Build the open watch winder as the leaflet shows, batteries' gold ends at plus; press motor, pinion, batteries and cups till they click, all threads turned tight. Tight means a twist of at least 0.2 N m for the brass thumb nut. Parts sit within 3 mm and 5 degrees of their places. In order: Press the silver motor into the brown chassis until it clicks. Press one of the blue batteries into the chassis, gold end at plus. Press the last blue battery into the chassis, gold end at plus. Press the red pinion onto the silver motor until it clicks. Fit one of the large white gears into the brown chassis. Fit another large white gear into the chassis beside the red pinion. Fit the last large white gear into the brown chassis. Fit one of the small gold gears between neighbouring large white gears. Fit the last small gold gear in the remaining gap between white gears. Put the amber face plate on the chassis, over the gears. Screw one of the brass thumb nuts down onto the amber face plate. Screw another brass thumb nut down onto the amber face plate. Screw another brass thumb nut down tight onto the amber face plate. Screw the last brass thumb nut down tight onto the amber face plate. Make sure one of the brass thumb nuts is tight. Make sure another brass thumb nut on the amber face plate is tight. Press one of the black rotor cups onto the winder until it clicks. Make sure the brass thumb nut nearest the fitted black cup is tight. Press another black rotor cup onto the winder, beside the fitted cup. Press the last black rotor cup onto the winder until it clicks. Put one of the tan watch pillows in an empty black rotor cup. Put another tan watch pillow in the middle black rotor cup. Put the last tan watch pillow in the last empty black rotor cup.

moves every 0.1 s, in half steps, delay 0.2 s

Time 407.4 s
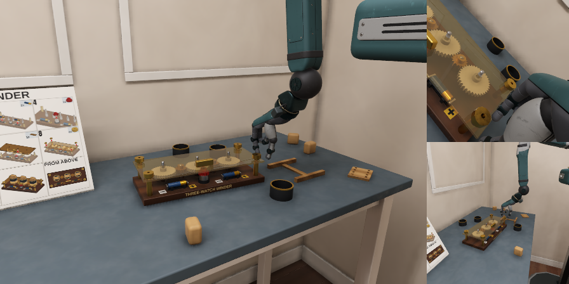C518 R534574458500600499442500581014t515526624i515568626m507543574e552433440

R453500471500486500500
R480498472t506507500
R512500476t504508499
R541500492500508500500t501502500
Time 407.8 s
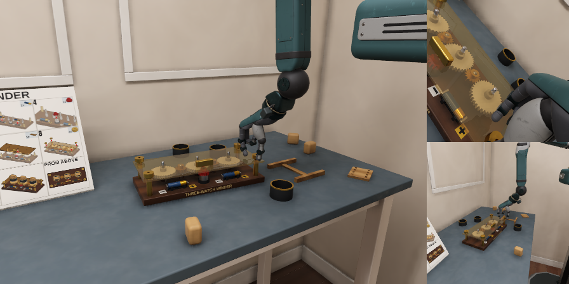C518 R526574454500600499435501576016t514524625i515568626m507543574e547433436

R558500511500514500500
R545500529500514500500t499499500
R525502532500510500500
R488500524500500500500i500496499
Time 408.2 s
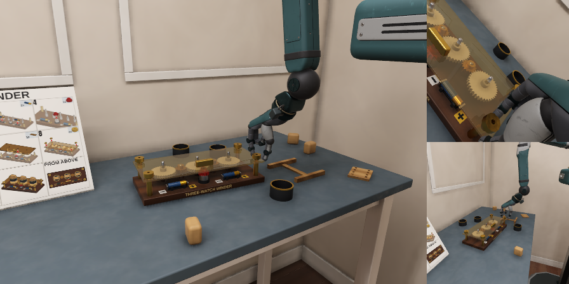C518 R535574456500600500441500581015t516526625i515571626m507543574e552433439

R456500508500492500500i500499499
R446500487500486500500
R453498471500486500500
R478498471t506506499
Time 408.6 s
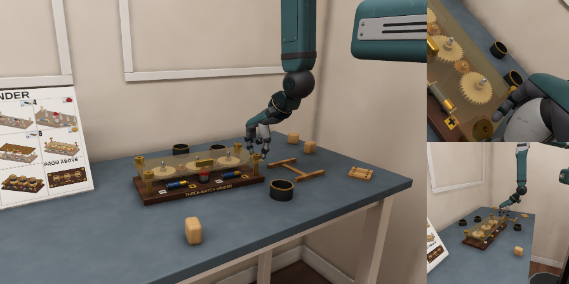C518 R529574457500600499438501579020t510520625i515567625m507543574e549433438

R512500476t504507499
R542500493500506500500t501502500
R557500513500514500500
R546500527500514500500
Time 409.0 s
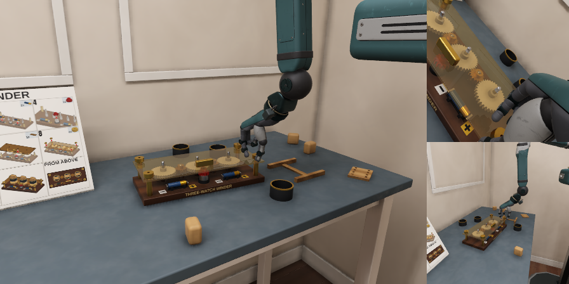C518 R530574453500600500437500577014t516526624i515568625m507543574e548433437

R525502532500510500500
R488500524500502500500i500496500
R456500508500492500500i500499500
R446500487500486500500
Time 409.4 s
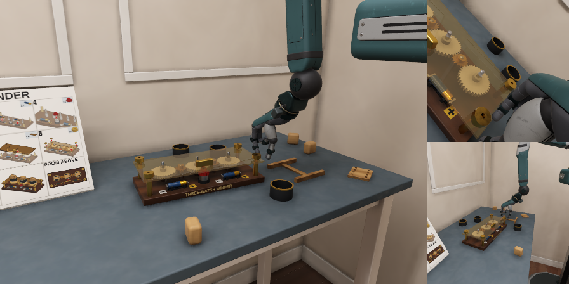C518 R534574459500600500442500582014t516526624i515568625m507543574e552433440

R453498471500486500500t501501500
R478498471t505506499
R511500477t504507499
R542502493500508500500t501502499
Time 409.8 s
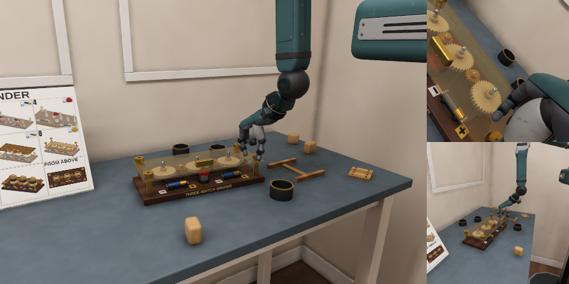C518 R526574454500600500435500576016t514524625i515568625m507543574e547433436

R558500511500514500500
R546500527500514500500t499499500
R525500532500510500500
R486500523500500500500i500496500
